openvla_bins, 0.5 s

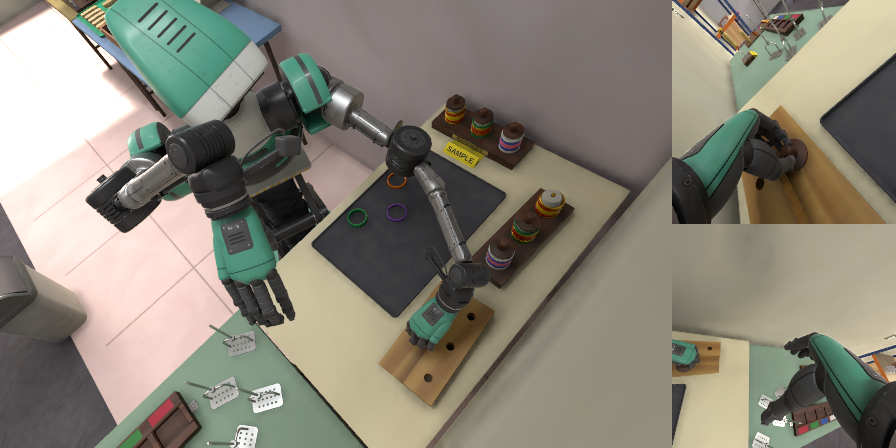R -86 82 579, 20 49 85, 24 81 -53, 96, tips 15 -12 123, 21 106 124, 4 106 125, -13 107 122, -28 104 102. L 209 252 925, 18 51 84, 80 -58 18, 14, tips 15 -32 124, 21 -62 125, 3 -59 126, -12 -56 121, -28 -57 109. Base. Camera 985, -20 -49 -85

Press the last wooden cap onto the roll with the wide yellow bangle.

128 128 128 128 128 128 255 128 128 128 128 128 128 128 128 128 128 128 128 128 128 128 126 87 76 123 113 104 0 128 129 128 128 129 128 128 129 128 128 128 128 128 129 128 128 128 128
